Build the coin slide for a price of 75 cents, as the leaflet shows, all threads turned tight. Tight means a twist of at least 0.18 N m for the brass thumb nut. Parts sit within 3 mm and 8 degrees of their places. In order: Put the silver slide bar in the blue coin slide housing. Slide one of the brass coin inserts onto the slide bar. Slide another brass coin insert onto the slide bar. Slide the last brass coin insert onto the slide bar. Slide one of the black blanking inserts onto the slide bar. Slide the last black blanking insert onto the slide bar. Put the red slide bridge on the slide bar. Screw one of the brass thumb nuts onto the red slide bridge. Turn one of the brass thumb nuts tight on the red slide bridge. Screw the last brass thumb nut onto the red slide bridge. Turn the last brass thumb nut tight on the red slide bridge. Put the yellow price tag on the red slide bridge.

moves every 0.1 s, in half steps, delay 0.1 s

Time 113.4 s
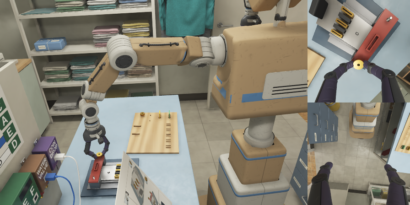C530 R613597556500600500400500490126t500426646i500574647e664527535 L430676450500600500413500451019t500517645i500482646e470563445

L505496496500608500500
L505496496500606500500
L506496494499606502500
L505496496499608502500
L503496495500606500500e498502511
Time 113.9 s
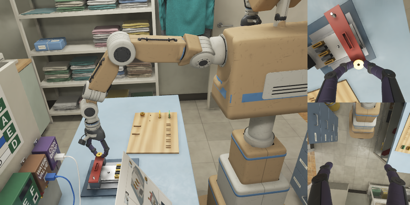C530 R613597556500600500400500490126t500426646i500574647e664527535 L430676450500600500413500549019t500518645i500483646e469561450

L503496495500606500500
L503496495500606500500
L503496495499608502500
L503496495499606502500
L502496497500606500500
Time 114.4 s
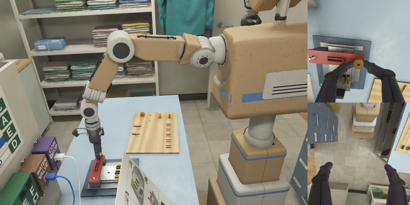C530 R613597556500600500400500490126t500426646i500574647e664526535 L431676450500600500496500600019t500517645i500483646e468560454

L502496497500606500500
L502496497502608501500
L502496497502608501500
L502496497500602500500
L502496497500562500500
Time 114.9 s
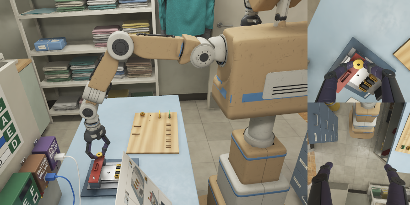C530 R613597555500600500400500490126t500426646i500574647e664526535 L431677450500600500582500557019t500517645i500482646e468561459

hold
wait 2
Lt500486494i500521491
L503496499500496500500t500499500i500501500
L503496499500492500500t500502500i500498500
L501496498500484500500t500504500i500497500
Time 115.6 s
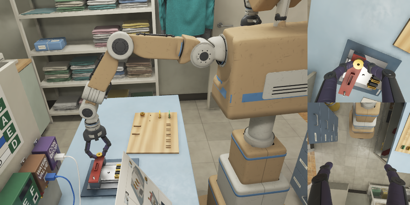C530 R613597556500600500400500490126t500426646i500574647e664527535 L431676450500600500591499542020t500518645i500481646e467561460

L501496498500464500500t500507500i500495500
L501496498499442502500t500507500i500495500
L501496498499420502500
L501496498500402500500t500502500i500498500e503502478
L501496498500394500500
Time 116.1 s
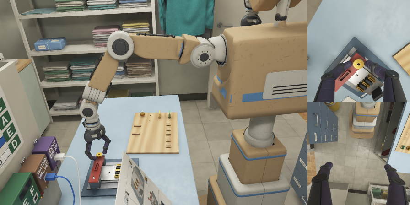C530 R613597556500600500400500490126t500426646i500574647e663527535 L431676450500600500565500576035t500526646i500475647e468561459

L503496499500392500500
L502496497500392500500
L502498497500392500500
L501498498499394502500
L503496499499392502500
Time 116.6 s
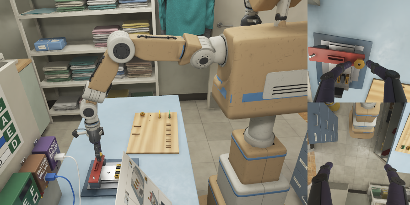C530 R613598556500600500400500490126t500426646i500574647e663526535 L431676450501600501471500596036t500526646i500474647e468561453

L503496499500394500500
L504496498500392500500
L501496498500392500500
L501496498500390500500
L503496499500392500500
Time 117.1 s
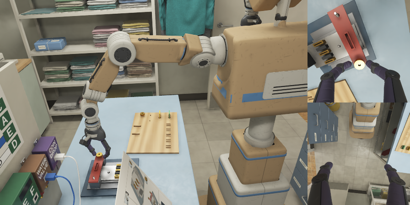C530 R613597556500600500400500490126t500426646i500574647e663526535 L431676450500600500404500526036t500526646i500474647e469561449

L504496498500394500500e503514481
L502498497500392500500
L501498498501392498500
L503496499500394500500
L503496499500392500500
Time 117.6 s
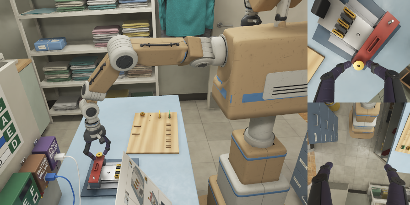C530 R613597555500600500400500490126t500426646i500574647e663527535 L430676450500600500427500432036t500526646i500474647e470564444

L504496498500394500500
L503496499500394500500
L501496498500394500500
L501498498500394500500e504526483
L503498499501396498500
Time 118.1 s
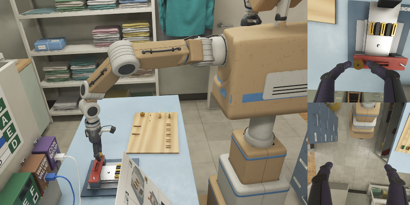C530 R613597556500600500400500490126t500426646i500574647e663527535 L431676450500600500520500402036t500526646i500474647e472567440

L503496499500392500500
L504496498500390500500
L503496499500394500500
L501496498500394500500
L503496499500394500500
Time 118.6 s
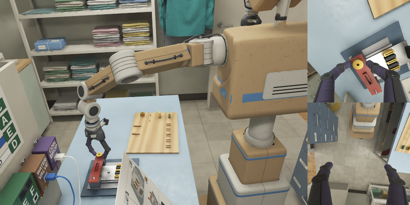C530 R613598556500600500400500490126t500426646i500574647e663527535 L431676450500600500594500465036t500526646i500474647e473573435

L504496498500392500500
L503496499500398500500
L501496498500438500500
L503498499500478500500
hold
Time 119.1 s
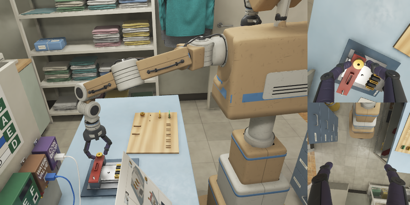C530 R613597555500600500400500490126t500426646i500574647e663527535 L431676450500600500589500546036t500526646i500474647e474578433

L503496499
Lt500496500i500505500
hold
L501496498500502500500t500496500
L501496498500504500500t500496500i500505500
L504496498500506500500t500496500i500505500
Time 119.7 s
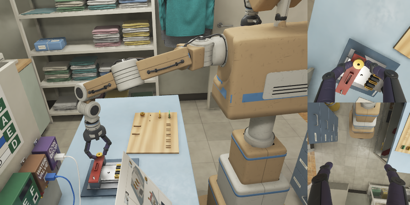C530 R613597555500600500400500490126t500426646i500574647e663527535 L431676450500600500587500550029t500523646i500478647e474578433

L504498498502508501500t500496500i500505500
L504498498502514501500t500499500i500500499
L504496498500530500500t500491497i500515495
L503496499500550500500t500481492i500529486
L503496499500576500500t500473487i500539478
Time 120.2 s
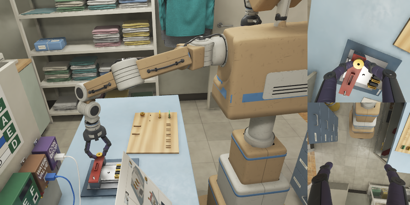C530 R613597555500600500400500490126t500426646i500574647e663527535 L431676450500600500593500537022t500519646i500481646e474577433

L503496499500598500500
L503496499500606500500t500474487i500539478
L503496499502606501500
L503496499502608501500
L506496499500606500500
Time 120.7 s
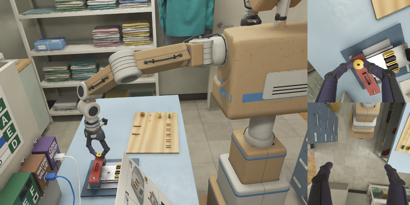C530 R613598556500600500400500490126t500426646i500574647e663527535 L430677450500600500588500452019t500517645i500482646e473572436

L506496499500606500500
L506496499500610500500e493490517
L506496499500610500500
L506496499500606500500
L507496497500608500500
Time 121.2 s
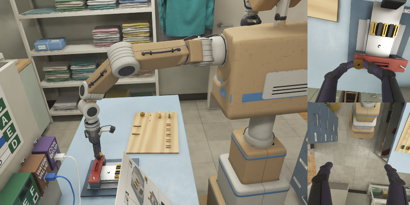C530 R613597556500600500400500490126t500426646i500574647e664526535 L430677450500600500506500400019t500517645i500482646e471567440

L507496497500608500500
L507496497500608500500
L505496496500610500500
L505496496500610500500
L506496494499608502500
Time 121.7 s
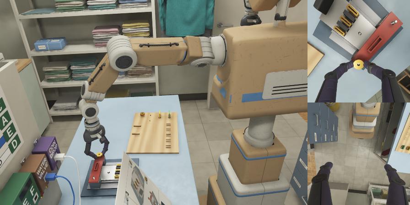C530 R613598556500600500400500490126t500426646i500574647e664526535 L430677450500600501418501443019t500518645i500483646e470563445

L506496494499606502500
L504496493500606500500e496502514
L503496495500606500500
L503496495499606502500
L503496495499606502500
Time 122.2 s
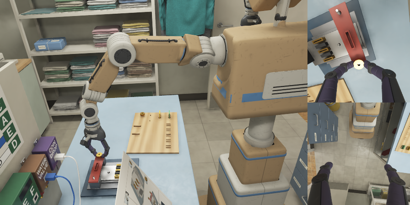C530 R613597556500600500400500490126t500426646i500574647e664526535 L431677450501600501408500540019t500518645i500483646e469562450

L502496494500606500500
L502496494500610500500
L501496496501608503500
L501496496501608503500
L501496496500608500500
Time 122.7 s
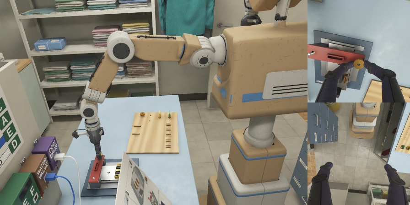C530 R613597556500600500400500490126t500426646i500574647e664526535 L431677450500600500485500599019t500518645i500483646e468561455

L502496497500608500500
L501496498500606500500
L501496498502610501500
L501496498502600501500e498506506
L503496499500562500500
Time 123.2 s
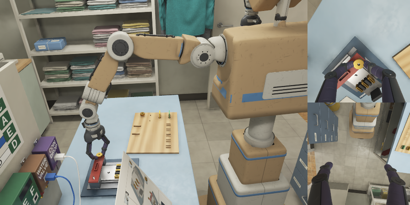C530 R613597556500600500400500490126t500426646i500574647e664526535 L431677450500600500577500564019t500518645i500483646e467561459

L503496499500522500500
hold
hold
Lt500486494i500521491
L503496499500498500500t500501500i500501500
L503496499500492500500t500502500i500498500
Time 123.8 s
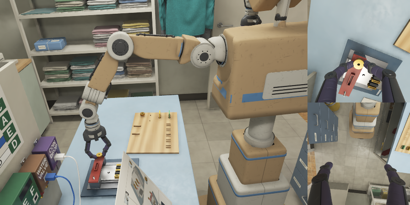C530 R613597556500600500400500490126t500426646i500574647e664527535 L431677450500600500591500541019t500518645i500482646e467561460

L503496499502484501500t500504500i500496500
L502496497502464501500t500506500i500494500
L502496497500444500500t500506501i500494500
L501496498500422500500
L501498498500404500500i500498500
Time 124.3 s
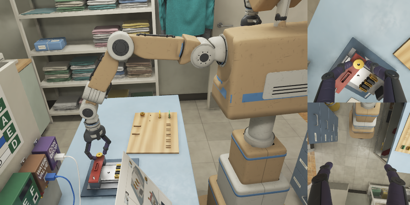C530 R613598556500600500400500490126t500426646i500574647e663527535 L431677450500600500572500569034t500525646i500475647e468561459

L504498498500398500500
L504496498500396500500
L501496498500398500500
L501496498500396500500
L503496499500394500500e503506478
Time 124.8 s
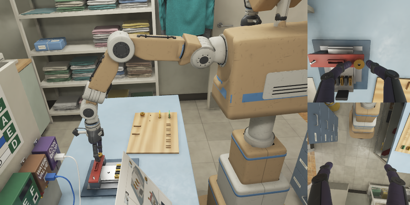C530 R613597556500600500400500490126t500426646i500574647e663527535 L431677450500600501485499599036t500526646i500474647e468561455

L504496498500394500500
L504496498498396499500
L502498497498396499500
L501498498500396500500
L503496499500396500500
